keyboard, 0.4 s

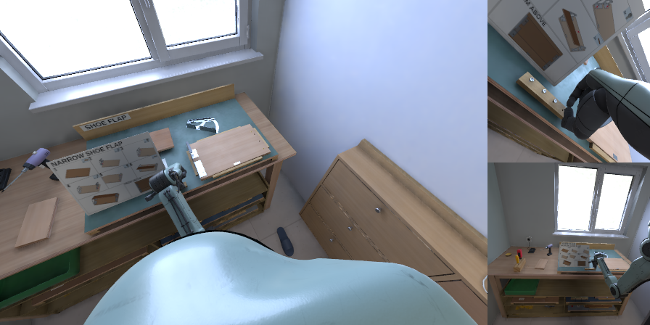R -304 788 457, 23 97 11, -44 0 90, 0, tips 22 44 129, 25 66 131, 8 53 80, -13 50 71. Base. Head -26 54. Camera 863, 0 80 59, 100 0 0

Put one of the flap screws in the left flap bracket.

> d27 r24 s21 e1 j5 index 1 -1 -1 ring 0 1 0
